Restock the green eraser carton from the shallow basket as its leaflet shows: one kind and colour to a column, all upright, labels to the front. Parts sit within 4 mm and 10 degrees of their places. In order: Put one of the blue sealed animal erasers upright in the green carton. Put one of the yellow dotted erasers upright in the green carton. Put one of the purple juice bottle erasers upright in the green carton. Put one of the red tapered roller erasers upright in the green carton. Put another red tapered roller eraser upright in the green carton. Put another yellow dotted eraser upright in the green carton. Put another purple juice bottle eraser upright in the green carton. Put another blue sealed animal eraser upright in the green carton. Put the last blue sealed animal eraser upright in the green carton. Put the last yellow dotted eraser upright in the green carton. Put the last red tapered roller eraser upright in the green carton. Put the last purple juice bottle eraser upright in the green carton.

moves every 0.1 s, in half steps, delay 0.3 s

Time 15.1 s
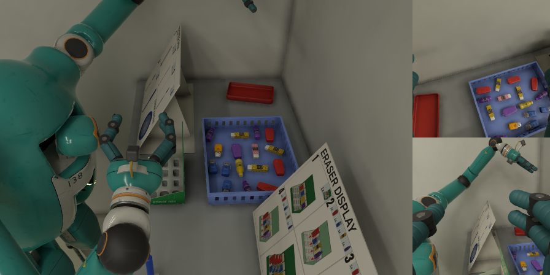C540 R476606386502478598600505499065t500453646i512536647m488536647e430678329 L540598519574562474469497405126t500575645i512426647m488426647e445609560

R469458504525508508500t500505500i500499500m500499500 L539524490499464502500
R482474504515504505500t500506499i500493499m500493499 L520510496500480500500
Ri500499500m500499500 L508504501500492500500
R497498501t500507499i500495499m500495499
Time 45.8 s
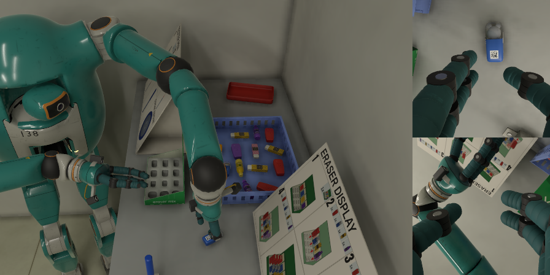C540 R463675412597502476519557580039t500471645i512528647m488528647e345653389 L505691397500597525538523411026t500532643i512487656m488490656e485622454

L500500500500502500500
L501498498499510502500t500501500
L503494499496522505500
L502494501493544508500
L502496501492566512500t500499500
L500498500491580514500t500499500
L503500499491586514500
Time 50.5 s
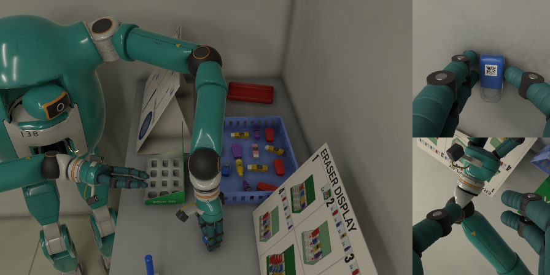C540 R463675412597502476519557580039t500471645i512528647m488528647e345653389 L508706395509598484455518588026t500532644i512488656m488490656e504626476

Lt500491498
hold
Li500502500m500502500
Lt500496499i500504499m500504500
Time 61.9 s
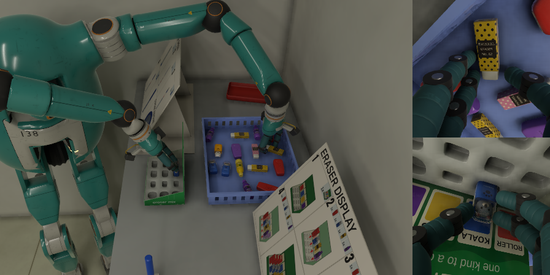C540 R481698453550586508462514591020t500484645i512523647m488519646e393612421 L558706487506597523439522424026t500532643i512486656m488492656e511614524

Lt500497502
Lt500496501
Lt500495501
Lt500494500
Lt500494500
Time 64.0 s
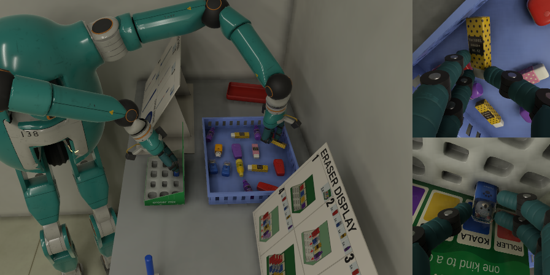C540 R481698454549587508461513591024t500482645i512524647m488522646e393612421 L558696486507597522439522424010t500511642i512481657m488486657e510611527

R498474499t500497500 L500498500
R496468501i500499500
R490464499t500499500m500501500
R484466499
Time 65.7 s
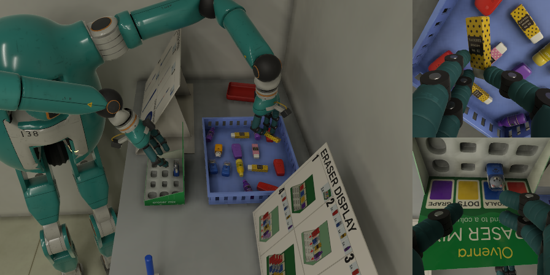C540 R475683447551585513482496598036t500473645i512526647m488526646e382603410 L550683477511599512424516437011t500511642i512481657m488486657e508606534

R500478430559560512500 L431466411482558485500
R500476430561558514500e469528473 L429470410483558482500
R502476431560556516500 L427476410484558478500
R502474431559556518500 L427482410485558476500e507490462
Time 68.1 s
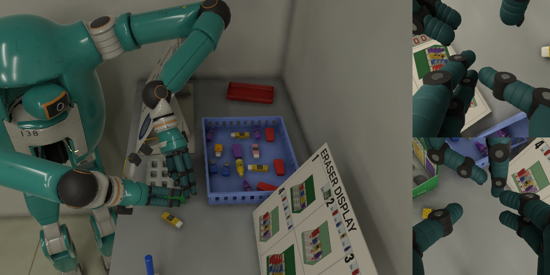C540 R482669398566560546574460446036t500472645i512526647m488526646e375630400 L492672408531573439450567555001t500506640i512486656m488490656e510606505

Lt500509502
Lt500508501
Lt500508501
Lt500507501
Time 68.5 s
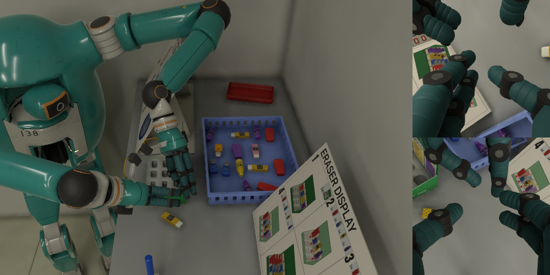C540 R482669398566560546574460446036t500472645i512526647m488526646e375630400 L492672408531573439450567555012t500517644i512486656m488490656e510606505

Lt500506500
Lt500504499
Lt500504499
Lt500503499
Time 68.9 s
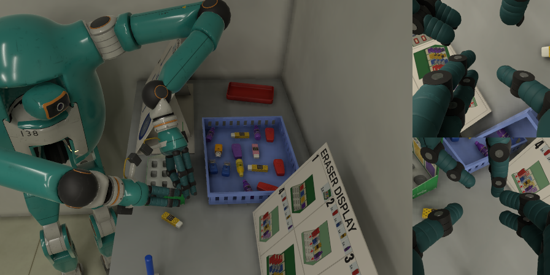C540 R482669398566560546574460446036t500472645i512526647m488526646e375630400 L492672408531573439450567555020t500526645i512486656m488490656e510606505

Lt500501499
R499500497 L498502499499500502500
R492500491 L498504499501492509500t500499499
R483500482 L498508499505478516500t500499499
R470500464e477510482 L494512500509460530500t500499499
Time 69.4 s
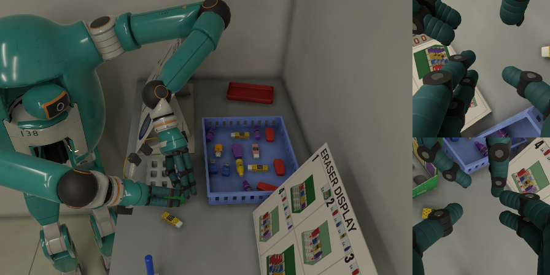C540 R482669398566560546574460446036t500472645i512526647m488526646e375630400 L492672408531573439450567555025t500530644i512486656m488490656e510606505

R456500449e470512477 L492518499509442541500
R450502441e468508476 L489522501512430544500
R452498443 L489524501514424541500
R464500458 L491526501515422537500t500501501e486504442
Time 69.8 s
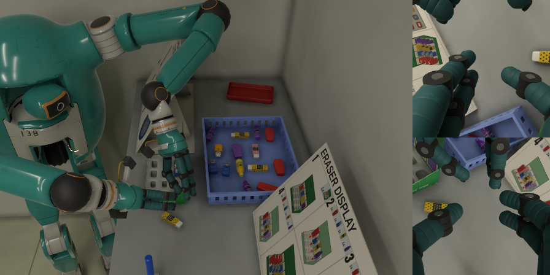C540 R479669394566560546574459446036t500472645i512526647m488526646e372630398 L491674409530579447433557548023t500529643i512486656m488490656e509606502

R477498475 L491524501516420533500
R489500490 L491524501518416527500
L490528503520416522500
L491526501521416513500
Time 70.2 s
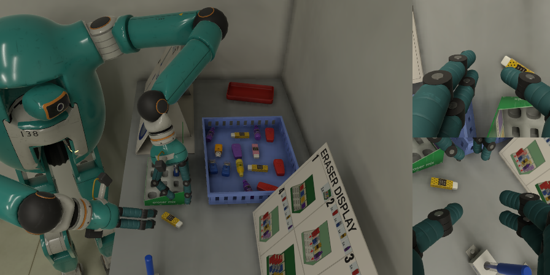C540 R469669383566560546574459446036t500472645i512526647m488526646e366632393 L489680409526592472404528505023t500529643i512486656m488490656e507607491

L491526501520418509500
L491532501518430504500
L496536501515448501500e480518459
L497532501509470499500
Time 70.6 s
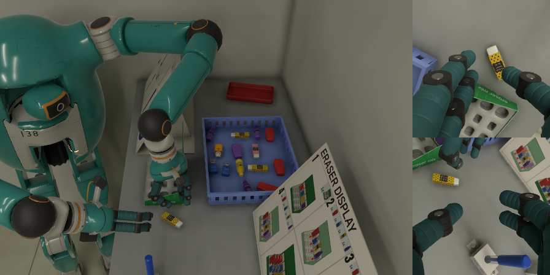C540 R467669381566560546574459446036t500472645i512526647m488526646e365632393 L487685411519598500416516449024t500529643i512486656m488490656e503610478

R500500500 L498522499
L500512500502498501500
hold
L500502500
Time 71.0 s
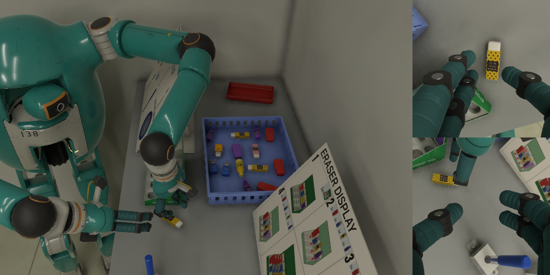C540 R467669381566560546574460446036t500472645i512526647m488526646e365632393 L486692411513597518442522422024t500529643i512486656m488490656e498614470

hold
hold
L499504502500506500500
L499510504499510502500
L498522506501514503500
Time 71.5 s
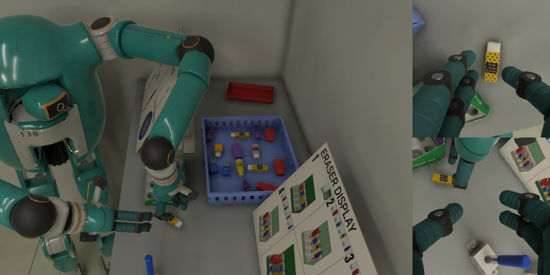C540 R467669381566560546574459446036t500472645i512526647m488526646e365632393 L486694411513597519442523421024t500529643i512486656m488490656e498616469

L496532505501514503500
L497540503
L499540502500504500500
L502534501
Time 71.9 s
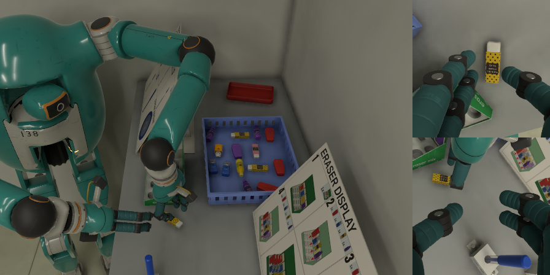C540 R467669381566560546574459446036t500472645i512526647m488526646e365632393 L486696412513597518437522426024t500529643i512486656m488490656e499617469

L502526501
L500518500
L500512500
hold
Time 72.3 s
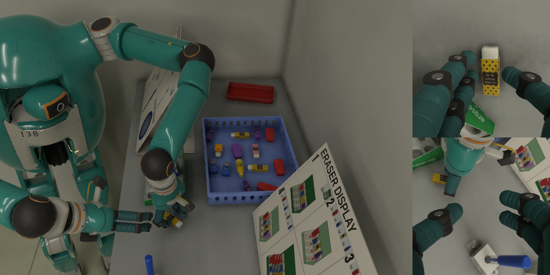C540 R467669381566560546574459446036t500472645i512526647m488526646e365632393 L485704412514597518434522428024t500529643i512486656m488490656e499621468

Lt500499499
hold
Lt500499499
Lt500493500
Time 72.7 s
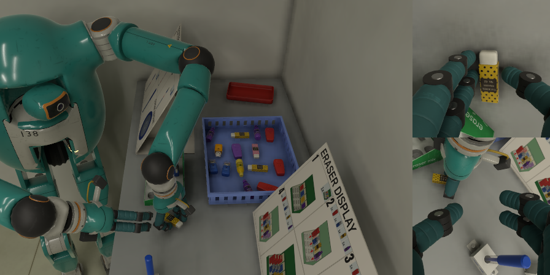C540 R467669381566560546574459446036t500472645i512526647m488526646e365632393 L485707412514597518434522428024t500529643i512486656m488490656e498622468

Lt500497502
Lt500495501
Lt500494500
Lt500493499
Lt500493499
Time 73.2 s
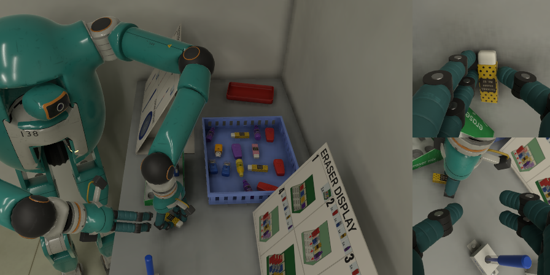C540 R467669381566560546574459446036t500472645i512526647m488526646e365632393 L485707412514597518434522428019t500525644i512486656m488490656e498622468

Lt500492498m500499500
hold
hold
hold
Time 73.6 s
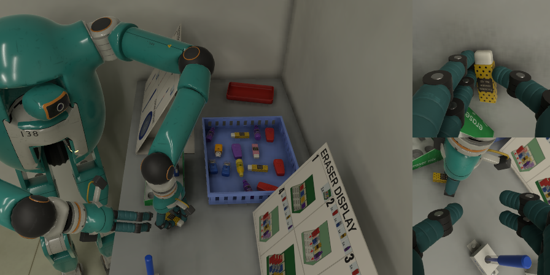C540 R467669381566560546574459446036t500472645i512526647m488526646e365632393 L485707412514597518434522428015t500519643i512486656m488488656e498622468

L500490500m500503499
L500472500
L499446497
L497430497i500503500
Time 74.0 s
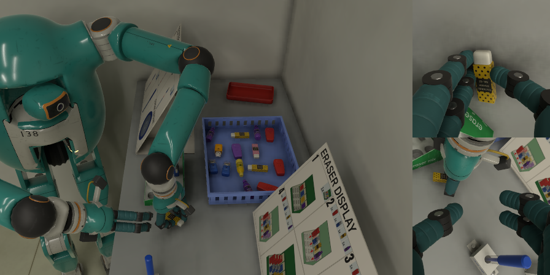C540 R467669381566560546574459446036t500472645i512526647m488526646e365632393 L485707412514597518434522428014t500517643i512485656m488488656e498622468

L497440497
L499462497i500503499
L501482498
hold
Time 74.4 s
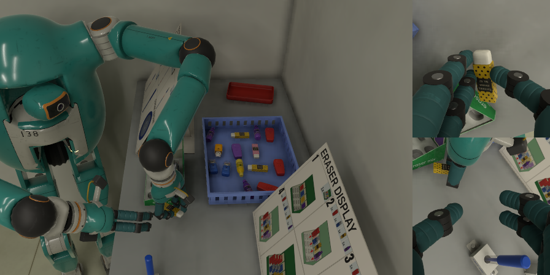C540 R467669381566560546574459447036t500472645i512526647m488526646e365632393 L485695412514598517434522428014t500517643i512484657m488488656e499617470

hold
hold
R502496505496498499500 L500490500498496499500
R509492511490496499500 L504480501494490500500
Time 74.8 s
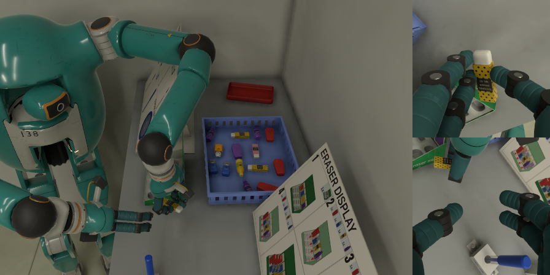C540 R467669381566560546574459446036t500472645i512526647m488526646e365632393 L485691411514597518434522428014t500518643i512485656m488488656e499615470

R514486522480494497500 L510468501480474502500
R519482530474494495500 L514462503469456504500e527472558
R524478536470492494500 L520460503461440508500e530472574
R525478538468490495500 L522464503458432513500
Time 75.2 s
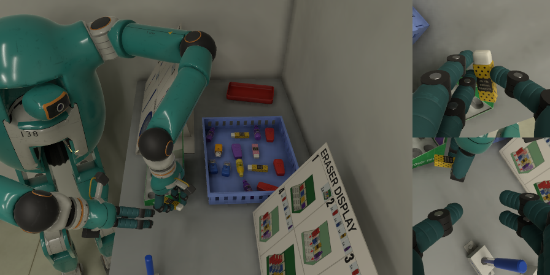C540 R468668383565562544575456450036t500472645i512526647m488526646e365631393 L485688411513598515438519424014t500518643i512485656m488488656e499614471

R524474536466490495500 L523464501456430519500
R524476536467490497500 L522466503458430524500
R524476536469490498500e518452517 L523466501461432529500
R526476536468488500500e523450520 L523466501461434533500
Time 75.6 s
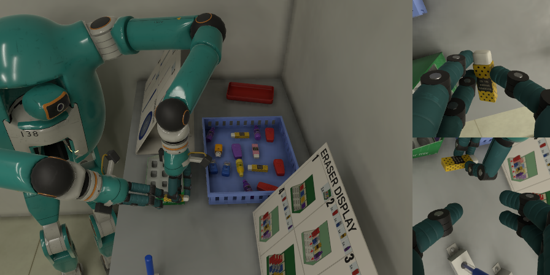C540 R473664389565567535576445464036t500472645i512526647m488526646e364624392 L489681411505600492472494404014t500518643i512485656m488488656e506608486

R526478536468488500500e526456524 L523468501464436538500
R526486536472488501500 L522472503467442540500
R527492526479492499500 L516474501474458531500
R525512519487496502500 L510488501485476520500
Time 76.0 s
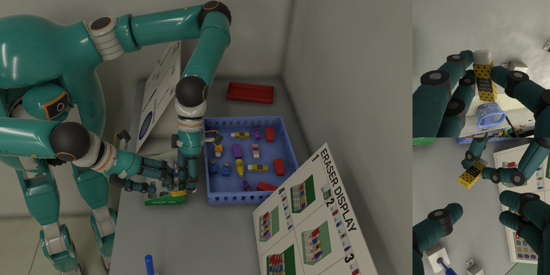C540 R479658398563574521577438488036t500472645i512526647m488526646e368614396 L494672411495591460533463413014t500518643i512485656m488488656e510608505

R526524511494498500500 L504496499492488510500
R525526506
R518524502
R512514502
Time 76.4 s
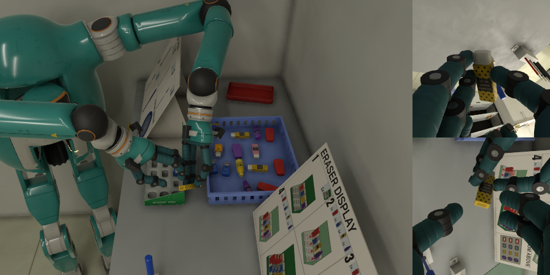C540 R485659403562577514578437501036t500472645i512526647m488526646e374610401 L497668411490582444562461432014t500518643i512485656m488488656e511608517

R506506502
R502502501
hold
hold
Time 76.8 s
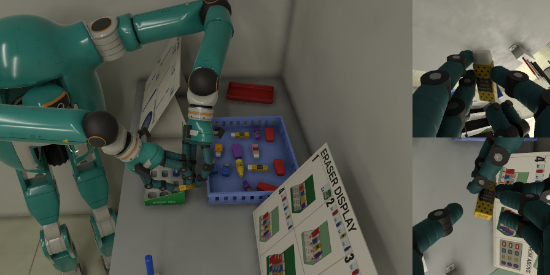C540 R489663404562577514578437501036t500472645i512526647m488526646e378614403 L497668411490582443563461433014t500518643i512485656m488488656e511608517

R506506500t500505500i500494500m500495500
R513512500501498498500
R511510499t500505500m500495500
Rt500503499i500497499
Rt500501500i500499500
hold
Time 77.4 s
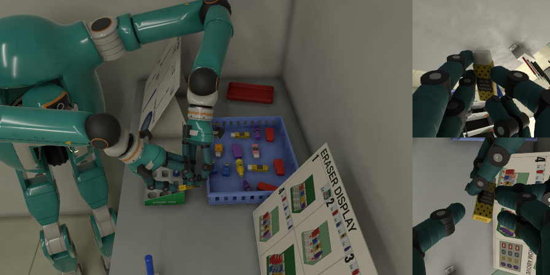C540 R490664404563577514577437501030t500476645i512522647m488523646e380616404 L497668411490582443563461433014t500518643i512485656m488488656e511608517

Rt500503501m500497501
Rt500507499m500493498
Rt500508499m500493498
Rt500508498m500493498
Rt500507499m500493498
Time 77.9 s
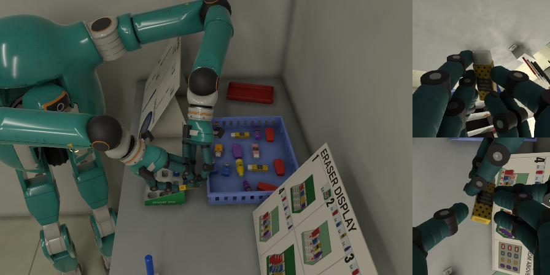C540 R490665403563576515577436502025t500478645i512520647m488521646e380616404 L497668411490582443563461433014t500518643i512485656m488488656e511608517

Rt500507498
Rt500507498m500493497
hold
hold
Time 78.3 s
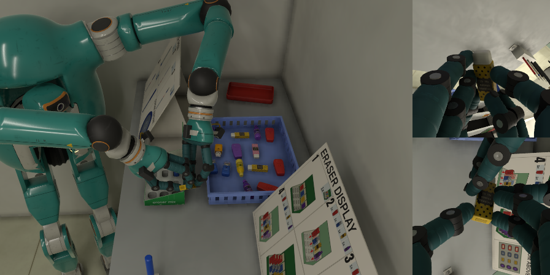C540 R490665403563576514577436502016t500485645i512520647m488516646e380616404 L497668411490582443563461433014t500518643i512485656m488488656e511608517

hold
hold
hold
R502498501
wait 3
Lt500506501i500501500m500500501
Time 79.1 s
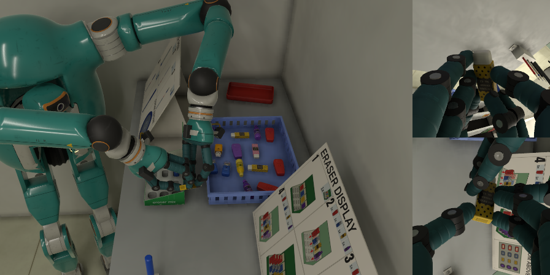C540 R491665403563576515577436502015t500486645i512520647m488517646e380616404 L497668411490582443563461433014t500518643i512485656m488489656e511608517

Lt500505500i500501500
Lt500504499i500499500
Lt500504499i500499500m500499500
Lt500506500
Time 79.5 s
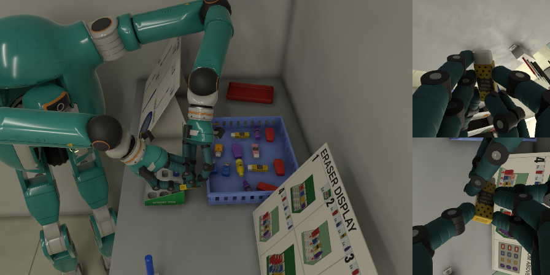C540 R491664403563576515577436502015t500486645i512520647m488517646e380616404 L497668411490582443563461433016t500521644i512485656m488489656e511608517

Lt500507500
Lt500504500
hold
hold
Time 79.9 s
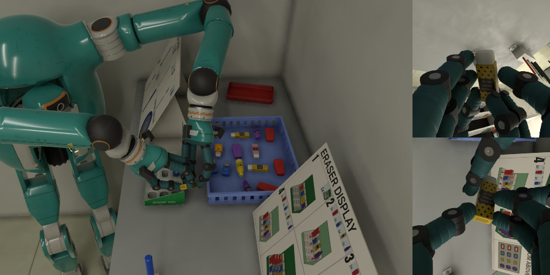C540 R491664404563576514577436501015t500486645i512520647m488517646e380616405 L497668411490582443563461433023t500527643i512484656m488488656e511608517

L499496508
L499490521
R492494504498496499500 L502484537501504496500
R484488509492490497500 L507484547503512491500t500500501
R475486525479478493500 L521496543508528475500
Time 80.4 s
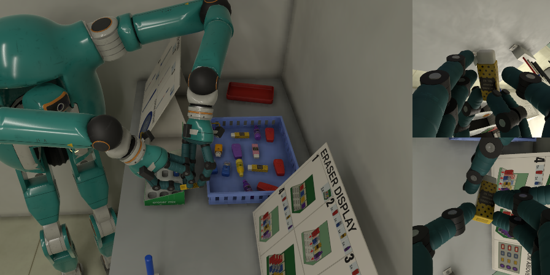C540 R491665403563576515577436501015t500486645i512520647m488517646e380616405 L497667412490582443563461433026t500529643i512484656m488488656e511608518

R466488543464464488500e462460476 L536514536514546460500
R461486559455452485500e458450481 L548526527519558451500
R457482564448446484500 L554532522522566448500
R456482567444444485500 L556532521525570451500
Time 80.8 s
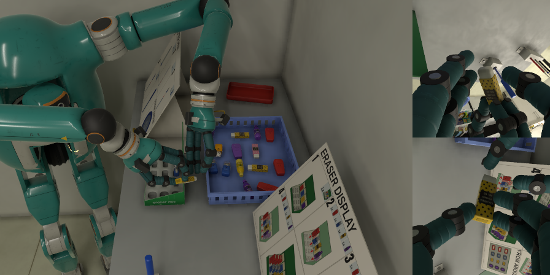C540 R487662408564576513573435518015t500486645i512520647m488517646e376614402 L500666421493585448546456423026t500530644i512484656m488488656e510606525

R456490567444444485500 L556534523528572455500
R461506565443444487500 L554532522530574455500t500500499e503502472
R466526562443446487500e499464515 L554534521533574458500e502502469
R476546557441446488500e513482517 L555532519536576464500e503506467
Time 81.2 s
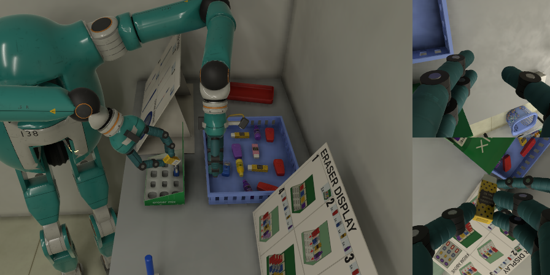C540 R478659422568573510549445568015t500486645i512520647m488517646e368603399 L512673426504593463488464408026t500530644i512484656m488488656e510607523

R486556552441446488500e525506515 L556532521538576469500t500499500
R493570546441448488500e533528509 L556536523541576474500
R499574540443452489500 L552536520539574477500t500500501
R507574530452462486500 L545538517534562482500t500501500
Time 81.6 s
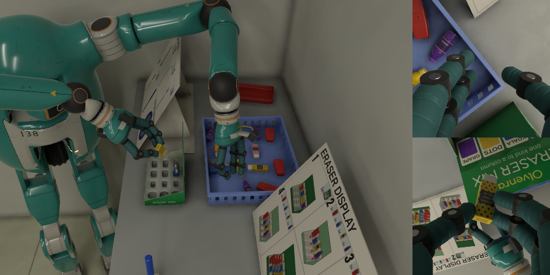C540 R472665435571570506510481598015t500486645i512520647m488517646e367595401 L524680431516597481432497426026t500529643i512484656m488488656e511608516

R516572522465472484500 L533540514527546488500
R519568513480484485500 L519534506517526493500
R518556504491494489500 L508524503508510496500
R512538502
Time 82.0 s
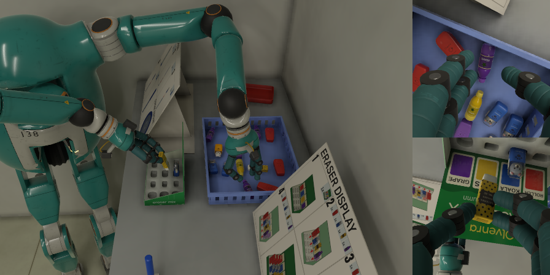C540 R472679442575566504480517597015t500486645i512520647m488517646e374605403 L534687435525597496409522466026t500529644i512484656m488488656e511612510

R506520500501500498500 Lt500499500
hold
R500502500
L500502500t500501500
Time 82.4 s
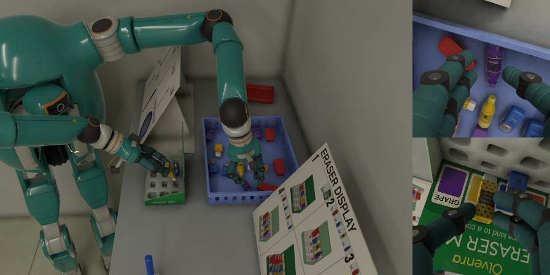C540 R476692443580560503475528593015t500486645i512520647m488517646e378620402 L537692436528596500406528479026t500530643i512484656m488488656e512614507

hold
R500502500 L500500500500502500500
R505510498499502497500 L500502500503506503500t500499500
R508516496497502497500 L501506498507508504500t500499500
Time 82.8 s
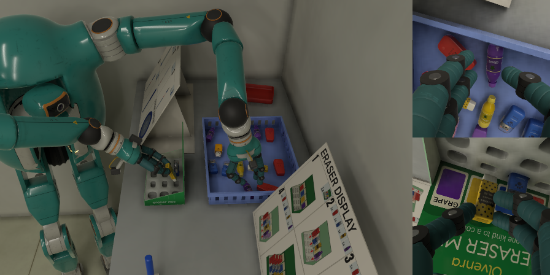C540 R476692443580560503475528593015t500486645i512520647m488517646e378621402 L537692436528596500406528479026t500530643i512484656m488488656e512614507

R505514498 L503520499509512505500
R501510496 L503530499511512506500
R496508499 L502538501508508503500
R496504501 L502538501
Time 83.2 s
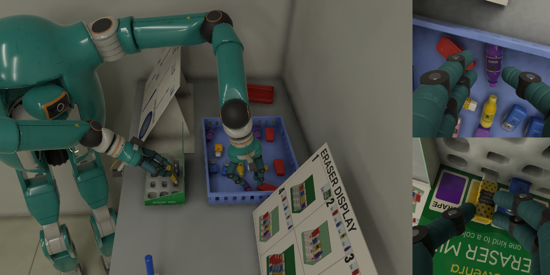C540 R477694443581559502476529593015t500486645i512520647m488517646e378624402 L537693436526596502405526484026t500529643i512484656m488488656e512614506

R498502499499500504500 L502532501500502500500
R501500498499500508500 L500524500
R506500500497500520500 L500516500
R513500500498500531500 L500514500
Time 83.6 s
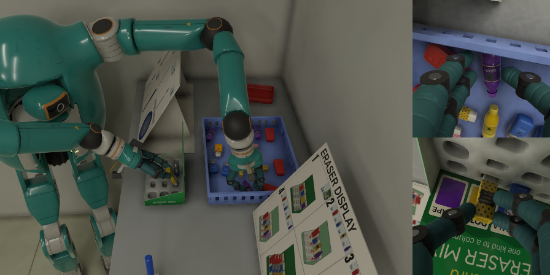C540 R476696443580559502476529593015t500486645i512520647m488517646e378626401 L538701436525597505404525490026t500529643i512484656m488488656e512618502

R517498499498502531500 L500510500
R517500499499502529500
R515500499498502525500e537446576 L500502500
R517496499497502520500e523478550
